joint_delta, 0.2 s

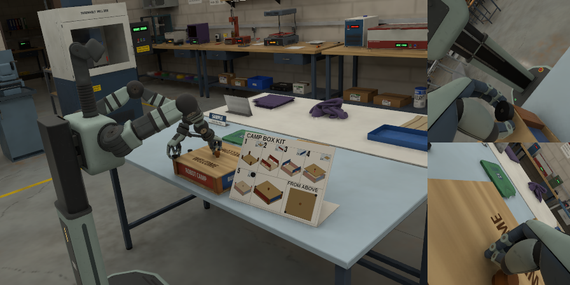R joints 118 30 46 100 33 11 -38, 580 -140 904, 2 2 -100, 96 26 3, 0, tips 12 42 101, 20 36 103, 4 42 104, -9 36 47. L joints 119 -15 25 71 -9 -81 -143, 425 -11 906, -1 1 -100, 100 -3 -1, 25, tips 10 -22 104, 20 -60 105, 6 -59 105, -8 -36 47. Torso joints 706. Base. Camera -475 -1592 1613, 55 76 -34, 78 -61 -10

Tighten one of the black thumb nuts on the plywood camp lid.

R498500499500499500499501t502516492i497495497m501491495r500500500 L500500500500500500500515t501510501i500492500m500492500r500501503 B500500500
